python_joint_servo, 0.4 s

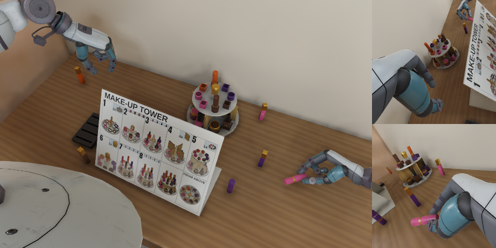R joints 73 60 -66 72 143 -63 -31, 684 -343 52, -44 69 -57, 85 53 0, 3, tips 21 39 153, 25 72 155, 9 54 84. L joints 128 76 -103 105 112 -58 -31, 662 381 287, 0 0 -100, -58 81 0, 17, tips 22 -32 153, 23 -84 155, 9 -54 92. Torso joints 471. Base. Camera 134 -163 923, 54 25 -80, 40 -91 -1
right.servo_j([1.268, 1.049, -1.160, 1.265, 2.494, -1.106, -0.535])
right.gripper.move(0.003)
right.move_thumb(0.021, 0.039, 0.153)
right.move_index(0.025, 0.072, 0.155)
right.move_middle(0.009, 0.054, 0.084)
left.servo_j([2.236, 1.333, -1.789, 1.837, 1.953, -1.007, -0.544])
left.gripper.move(0.017)
left.move_thumb(0.022, -0.032, 0.153)
left.move_index(0.023, -0.084, 0.155)
left.move_middle(0.009, -0.054, 0.092)
torso.move(0.471)
base.move(0.000, 0.000, 0.000)

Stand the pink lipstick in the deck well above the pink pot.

right.servo_j([1.273, 1.122, -1.131, 1.584, 2.400, -0.877, -0.592])
right.gripper.move(0.000)
right.move_thumb(0.023, 0.057, 0.147)
right.move_index(0.027, 0.055, 0.149)
right.move_middle(0.009, 0.054, 0.080)
left.servo_j([2.238, 1.333, -1.788, 1.837, 1.952, -1.009, -0.542])
left.move_middle(0.009, -0.055, 0.092)
